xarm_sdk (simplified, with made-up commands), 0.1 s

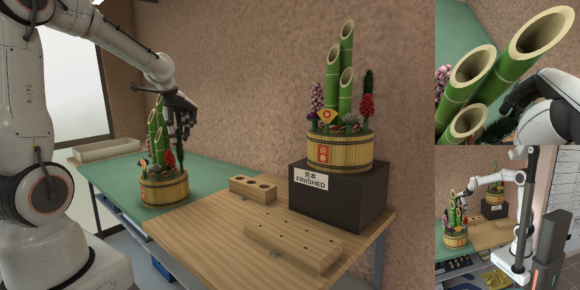R 609 166 259, -1 1 -100, 94 34 -1, 46, tips 21 33 177, 34 101 178, 9 99 177, -14 60 82, -31 59 74. Base. Camera -79 -586 461, 76 61 -23, 61 -79 -7
arm.set_servo_cartesian([609.5, 165.9, 258.6, -179.3, -0.6, 110.0])
arm.set_gripper_position(285)
arm.move_thumb(21.5, 33.4, 176.8)
arm.move_index(34.2, 101.3, 178.0)
arm.move_middle(8.7, 99.4, 177.2)
arm.move_ring(-13.9, 59.8, 81.6)
arm.move_little(-31.0, 58.8, 74.0)
base.move(0.0, 0.0, 0.0)

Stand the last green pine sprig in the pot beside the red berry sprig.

arm.set_servo_cartesian([609.5, 165.9, 258.5, -179.3, -0.6, 110.0])
arm.set_gripper_position(356)
arm.move_thumb(21.5, 25.8, 176.9)
arm.move_index(34.2, 106.9, 178.0)
arm.move_middle(8.7, 106.0, 177.7)
arm.move_ring(-13.9, 58.7, 83.6)
arm.move_little(-30.5, 57.3, 77.5)
